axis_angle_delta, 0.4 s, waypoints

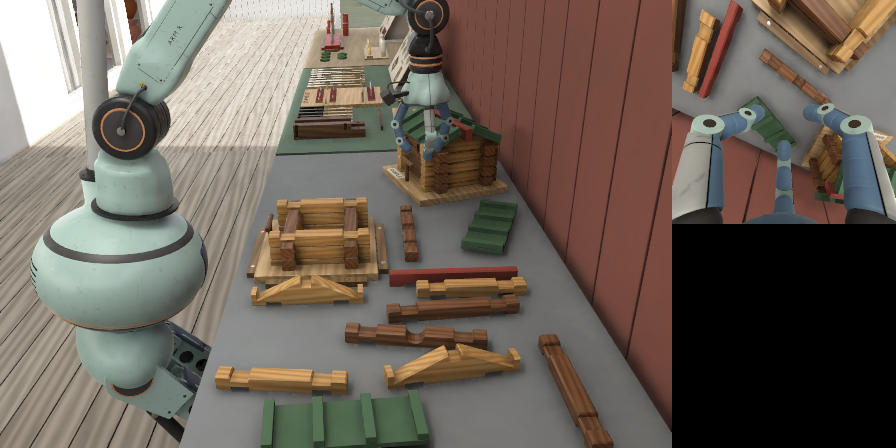R 482 -213 210, 0 0 -100, 34 94 0, 51, tips 0 -33 147, 29 17 147, -29 17 147. Base. Camera -119 -1198 604, 34 83 -43, 91 -40 -5

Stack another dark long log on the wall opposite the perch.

position: 0.0 -0.1 0.0; rotation: -0.43 0.39 -0.81 0.9; gripper: 5.1; thumb: 0.0 0.0 0.0; index: 0.0 0.0 0.0; middle: 0.0 0.0 0.0
base: -2.4 -6.8 0.0
